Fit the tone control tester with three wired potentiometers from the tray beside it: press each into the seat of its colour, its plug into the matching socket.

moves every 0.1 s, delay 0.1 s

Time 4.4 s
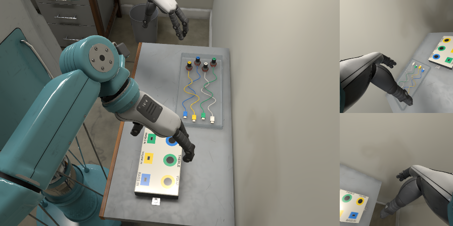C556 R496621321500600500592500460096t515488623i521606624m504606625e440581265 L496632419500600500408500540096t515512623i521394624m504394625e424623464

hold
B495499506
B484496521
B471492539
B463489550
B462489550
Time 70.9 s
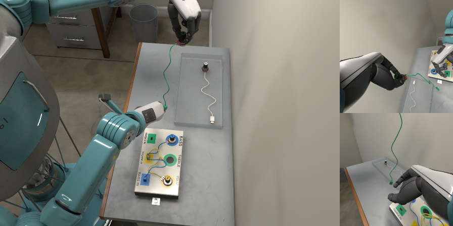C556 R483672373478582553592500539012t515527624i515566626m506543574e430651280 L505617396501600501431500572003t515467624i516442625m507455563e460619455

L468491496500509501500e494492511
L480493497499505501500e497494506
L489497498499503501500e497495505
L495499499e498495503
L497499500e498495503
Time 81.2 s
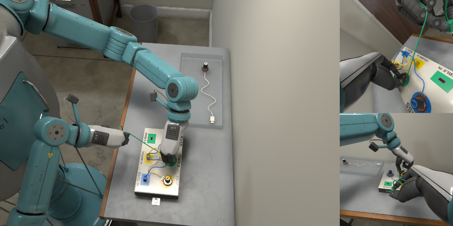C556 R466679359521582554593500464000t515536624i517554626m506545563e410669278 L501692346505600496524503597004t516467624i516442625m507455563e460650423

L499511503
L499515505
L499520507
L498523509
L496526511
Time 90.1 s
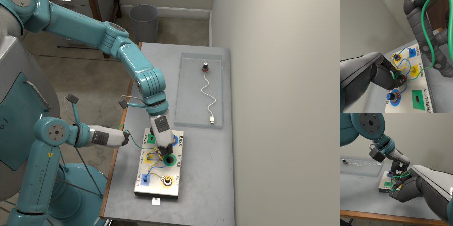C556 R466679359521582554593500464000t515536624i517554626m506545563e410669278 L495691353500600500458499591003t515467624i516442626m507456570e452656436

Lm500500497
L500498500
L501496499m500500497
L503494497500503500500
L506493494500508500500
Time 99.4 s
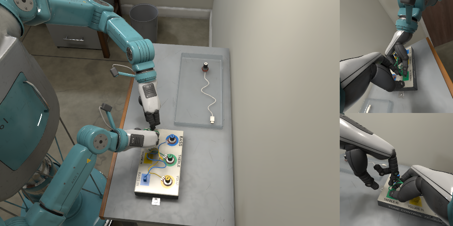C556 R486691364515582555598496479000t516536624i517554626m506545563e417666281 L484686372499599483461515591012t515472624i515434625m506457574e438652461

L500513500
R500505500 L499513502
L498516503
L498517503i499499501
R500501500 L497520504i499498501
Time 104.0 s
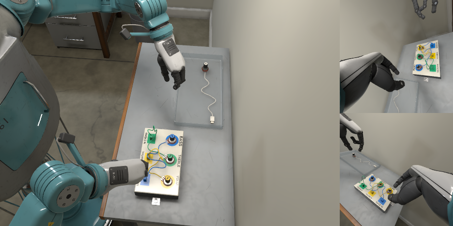C556 R478654321497591542600500508013t515527625i515566625m507544574e414640244 L502654389500600500437500577012t515472624i515434625m506456574e450634462

hold
hold
hold
hold
hold
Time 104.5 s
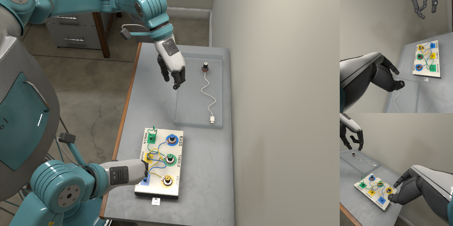C556 R478654321496591542600501508013t515527625i515566625m507544574e414640244 L502654389500600500437500577012t515472624i515434625m506456574e450634462

hold
hold
hold
hold
hold
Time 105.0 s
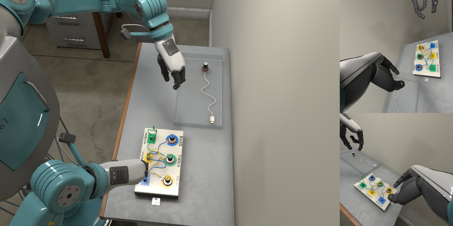C556 R478654321496591542600501508013t515527625i515566625m507544574e414640244 L502654389500600500437500577012t515472624i515434625m506456574e450634462

done
